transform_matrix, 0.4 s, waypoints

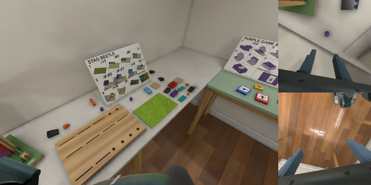R 271 -388 281, 1 1 -100, 0 100 1, 110. L 49 811 148, 5 24 -97, -98 18 0, 42. Base. Camera 110 23 582, 72 20 -66, 27 -96 0
right matrix: -1.000 -0.002 0.011 0.271 -0.002 1.000 0.006 -0.388 -0.011 0.006 -1.000 0.281; gripper: 0.110
left matrix: -0.172 -0.984 0.046 0.049 -0.953 0.178 0.244 0.811 -0.248 -0.002 -0.969 0.148; gripper: 0.042
base: 0.000 0.000 0.000

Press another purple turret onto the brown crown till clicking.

right matrix: -1.000 -0.002 0.011 0.271 -0.002 1.000 0.006 -0.388 -0.011 0.006 -1.000 0.282
left matrix: -0.137 -0.990 0.035 0.046 -0.956 0.141 0.255 0.815 -0.258 0.001 -0.966 0.064
